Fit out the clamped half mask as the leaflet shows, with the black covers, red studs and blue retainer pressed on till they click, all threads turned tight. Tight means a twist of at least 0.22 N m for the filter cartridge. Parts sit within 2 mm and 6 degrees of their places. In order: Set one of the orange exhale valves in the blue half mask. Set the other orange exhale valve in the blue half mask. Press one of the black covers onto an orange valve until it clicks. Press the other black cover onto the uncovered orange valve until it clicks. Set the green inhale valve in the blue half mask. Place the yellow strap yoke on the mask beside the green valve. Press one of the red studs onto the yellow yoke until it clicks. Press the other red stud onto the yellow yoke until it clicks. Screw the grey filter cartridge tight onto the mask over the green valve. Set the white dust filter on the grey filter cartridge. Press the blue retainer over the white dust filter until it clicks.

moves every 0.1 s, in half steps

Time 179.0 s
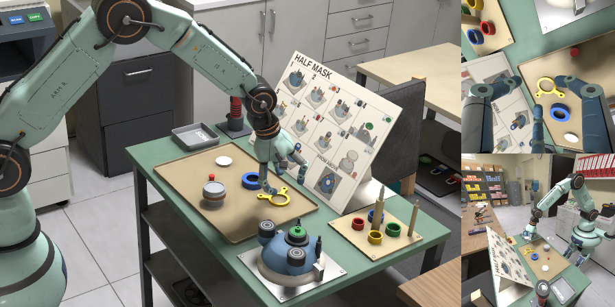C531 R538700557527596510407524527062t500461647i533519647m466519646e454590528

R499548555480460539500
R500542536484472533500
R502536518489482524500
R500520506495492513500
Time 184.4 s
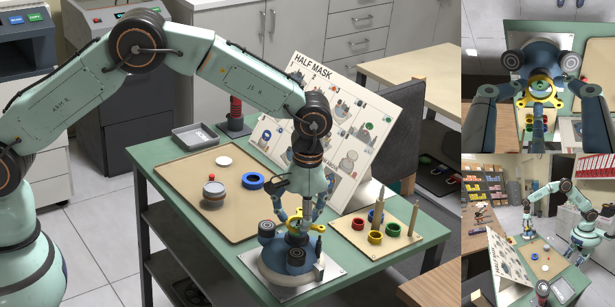C531 R542692506500600500494500600049t500471646i532518646m473516646e463595509

R500518500
R500518500
R500522500
R500520500
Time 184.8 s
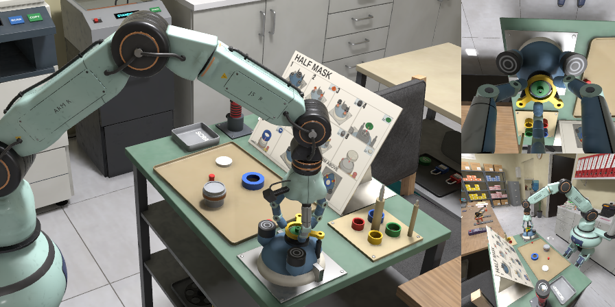C531 R542697506500600500494500600049t500471646i532518646m473516646e464597509

R500516500
R500512500
R500510500
R500506500
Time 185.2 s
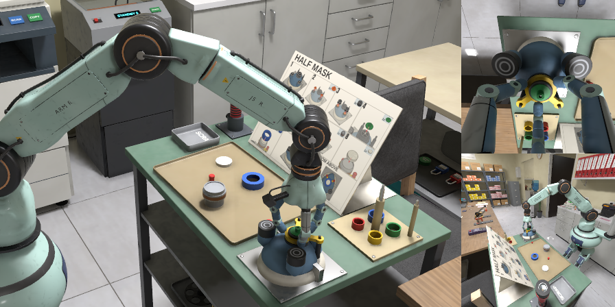C531 R542699506500600500494500600049t500471646i532518646m473516646e465598509

hold
hold
Rt500502500i496498500m504498499
Rt500501500i499499500m501499500
Rt500499500i501500500m499501500
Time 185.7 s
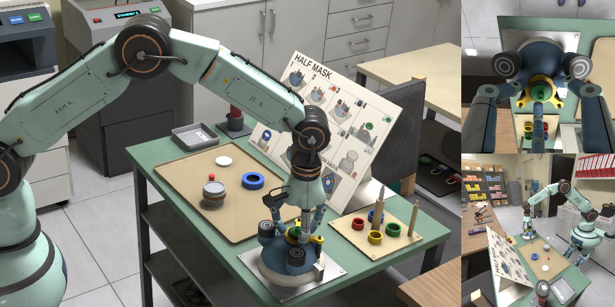C531 R542699506500600500494500600049t500471646i532518646m473516646e465598509

Rt500497500i503502500m497502500
Rt500496500i504502500m496502500
Rm497502500
Rt500495500i499500500m498501500
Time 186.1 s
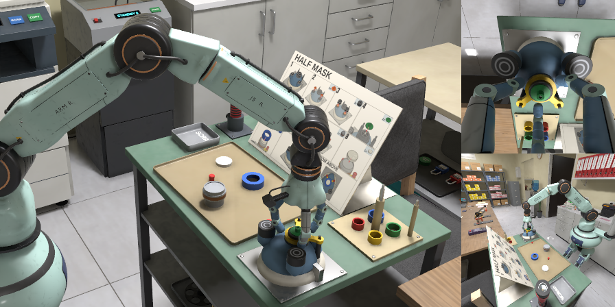C531 R542699506500600500494500600058t500466646i536520647m469518647e465598509

Ri497499500
hold
R497500503m499500500
R495500507t500499500
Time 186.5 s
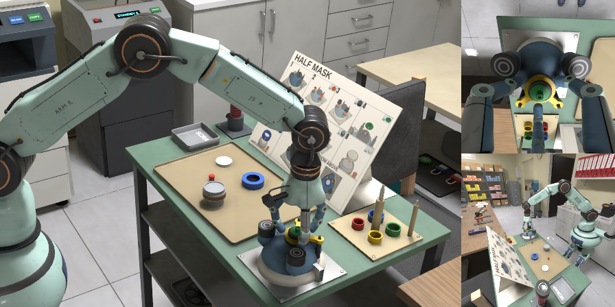C531 R542699506500600500494500600059t500463646i533519647m468518647e465598509

hold
hold
R500502500
hold
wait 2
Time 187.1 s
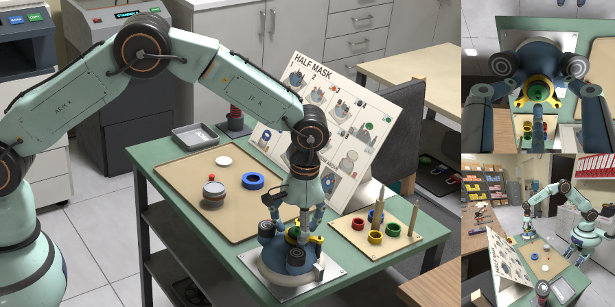C531 R542699507500600500494500600059t500462646i532519646m468518647e465598509

R500484500t500512500i490494500m510494500
R499466504501500496500
R487454519501500485500t500512500i490494500m511494500
R474450537501502473500t500502500i498499500m502499500
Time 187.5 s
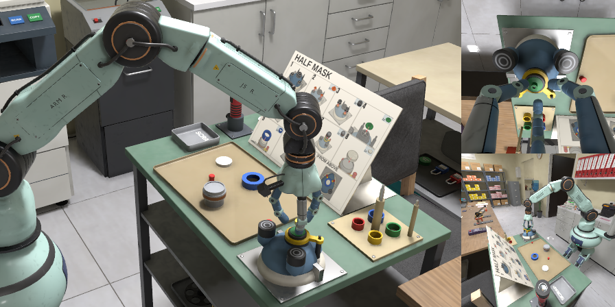C531 R540692509507600500495500600035t500475647i523513647m478513647e460593510

R459456560504502465500t500505499i494497498m506497498
R449470577506502464500t500505500i496498500m505498500
R445482589510502467500m504498500
R444492592512502472500i498498501m502499501
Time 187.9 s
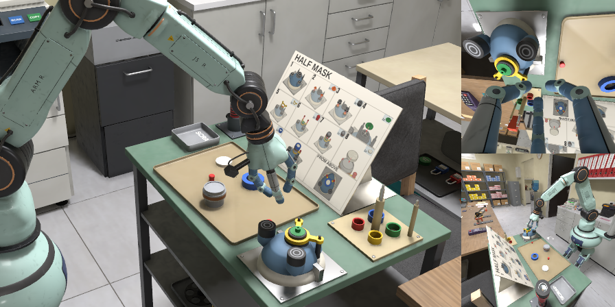C531 R530686527533594505496496600026t500480647i519511646m482511646e441578515

R442500592513502481500t500503499i496498499m504498499
R441504594514502490500t500500501i499499500m501499500
R443508594513500498500t500499500
R445514595512500502500t500499500
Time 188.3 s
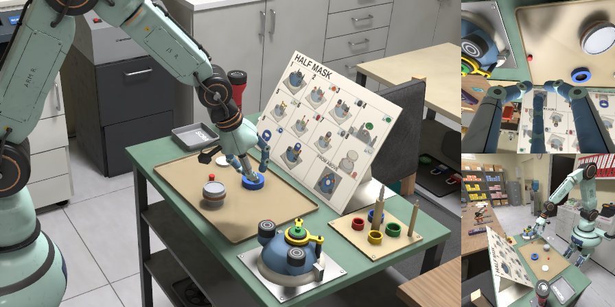C531 R518687547539591513497487599023t500480647i517510646m484510646e432573519

R445518595511502506500
R445522595509502510500
R447526594505500517500
R450530593500500523500
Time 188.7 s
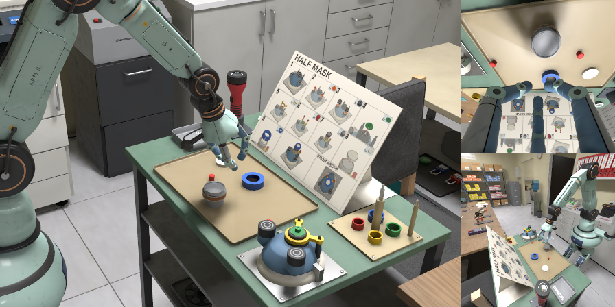C531 R506692567531594516500483599023t500480646i517510646m483510646e431574525

R451538591494502530500
R453542583489502532500
R461548573484502533500
R468550559483500530500
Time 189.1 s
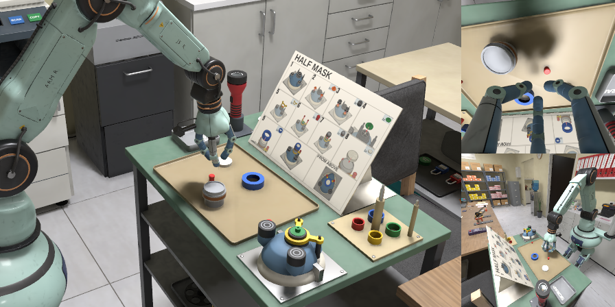C531 R496702584509599506505494600023t500480646i517510646m483510646e438582537

R481546536487500523500
R491538518491500514500
R497520508495500507500
R499508502
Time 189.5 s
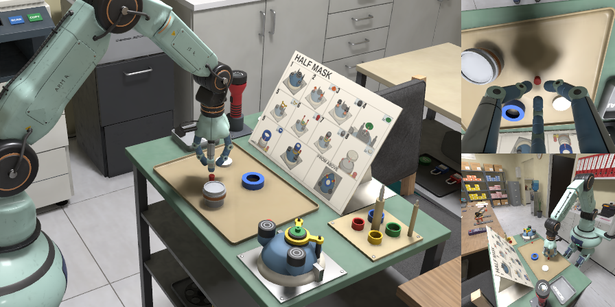C531 R493708588500600500505500600023t500480646i517510646m483510646e443590545

hold
hold
R501512498
R501526498
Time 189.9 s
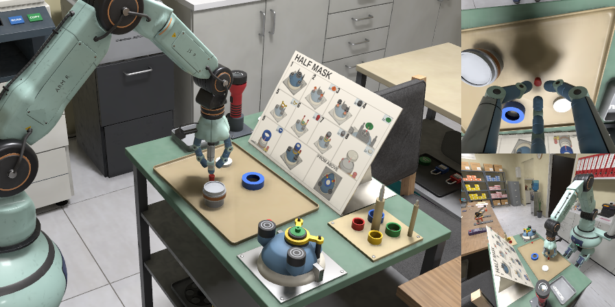C531 R494710587500600500505500600023t500480646i517510646m483510646e444590545

R501532498
R502528501
R500522500
R500514500
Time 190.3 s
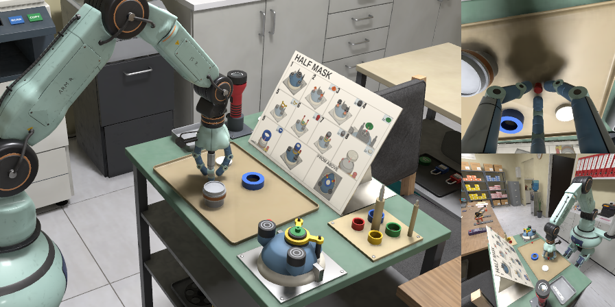C531 R494716587500600500505500600023t500480646i517510646m483510646e446593547

R500508500
hold
hold
Rt500504500i496498500m504498500
hold
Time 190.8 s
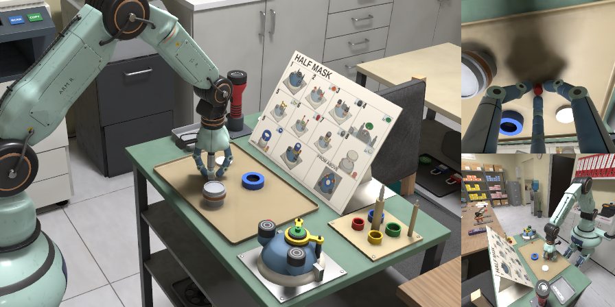C531 R494717587500600500505500600022t500481646i517510647m484509647e447594547

Rt500504500i496498500m504498500
Rt500504500i496498500m504497500
Rt500504500i496498500m504497500
Rt500499500i499499500m501500500
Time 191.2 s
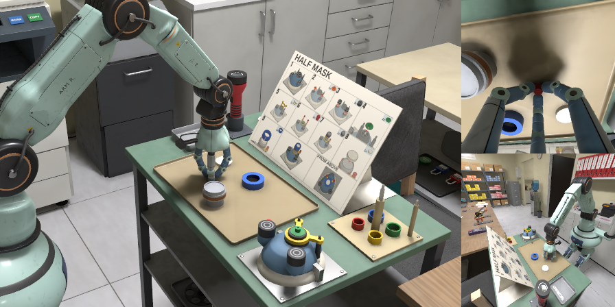C531 R494717587500600500505500600014t500485647i513508647m487507647e446594547

Rt500504498i494497497m506497497
Rt500508495i489494493m511494493
Rt500511494i486492491m514492491
Rt500510495i487492492
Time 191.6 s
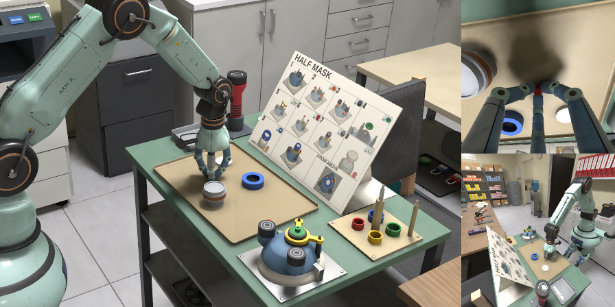C531 R494717587500600500505500600011t500486646i512507646m489506646e446594547

Rm512493493
hold
hold
R501484498501500498500
R501468496503502497500
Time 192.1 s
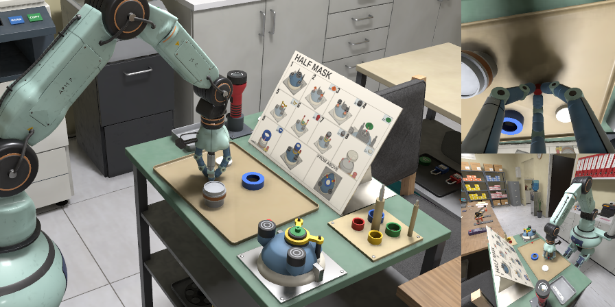C531 R494715587500600500505500600011t500486646i512507646m489506646e446593546

R511454483508504488500
R520448467516506480500
R531450449517510476500
R540456436518512474500
